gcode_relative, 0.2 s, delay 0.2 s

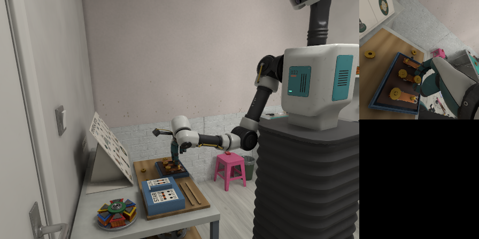R 415 -352 61, 0 0 -100, -34 -94 0, 23, tips 15 27 124, 24 66 125, 6 65 125, -10 42 56, -22 42 51. Base. Camera 832 555 493, -43 -88 -23, -90 44 -3

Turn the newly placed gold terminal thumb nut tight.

G91 G1 X-0.3 Y0.0 Z0.8 A0.0 B-0.1 C23.1 S34.4
M100 (ring) 0.0 -0.4 3.7
M100 (little) 0.4 -0.6 2.7
